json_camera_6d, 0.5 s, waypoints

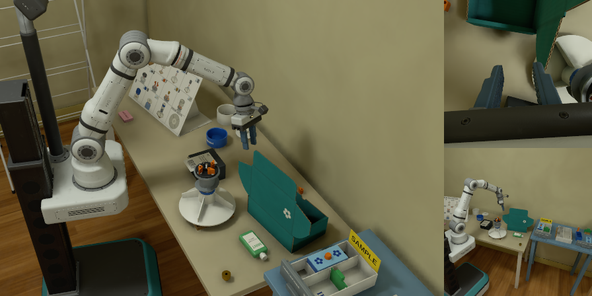R 98 -15 1856, 14 90 42, -65 40 -65, 34. Base. Camera 1409, 1 -78 -62
{"arm": {"position": [0.098, -0.015, 1.856], "rotation": [0.751, 0.178, -0.635, -0.645, 0.400, -0.651], "gripper": 0.034}, "base": [0.000, 0.000, 0.000]}

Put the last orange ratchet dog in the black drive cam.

{"arm": {"position": [0.248, 0.036, 1.985], "rotation": [0.580, 0.145, -0.802, -0.781, 0.379, -0.496], "gripper": 0.034}, "base": [0.000, 0.000, 0.000]}
